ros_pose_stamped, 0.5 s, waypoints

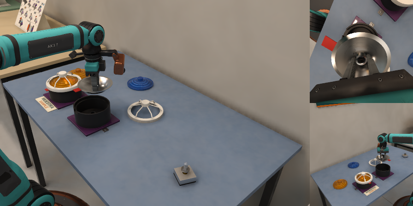R 451 28 174, 0 -1 -100, 78 63 0, 31. Base. Camera -217 -807 757, 67 52 -53, 63 -78 2
pose: {position: {x: 0.4509, y: 0.0276, z: 0.1744}, orientation: {x: 0.430, y: 0.903, z: -0.002, w: 0.002}}
gripper: {position: 0.0311}
base: {forward: 0.0000, left: 0.0000, turn_left: 0.000}

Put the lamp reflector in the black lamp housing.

pose: {position: {x: 0.4386, y: 0.0494, z: 0.1661}, orientation: {x: 0.432, y: 0.902, z: 0.001, w: -0.001}}
gripper: {position: 0.0000}
base: {forward: -0.0008, left: 0.0000, turn_left: 0.000}
